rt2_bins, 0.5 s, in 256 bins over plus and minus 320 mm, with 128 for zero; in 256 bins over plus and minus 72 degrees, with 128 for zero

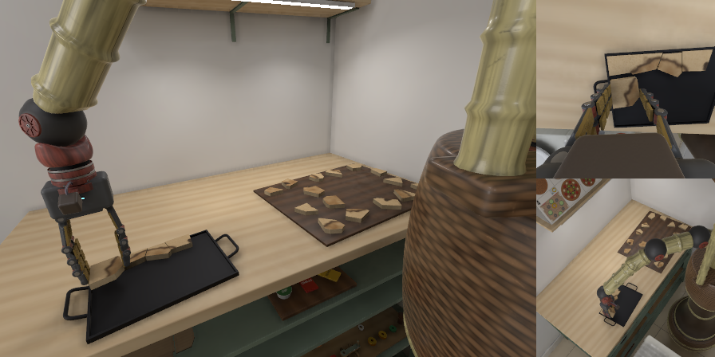R 186 719 62, 0 0 -100, 49 -87 0, 57. Base. Camera -232 392 385, 93 -1 -36, -3 -100 -5

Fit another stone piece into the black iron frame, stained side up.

0 127 130 125 127 128 129 158 128 128 128
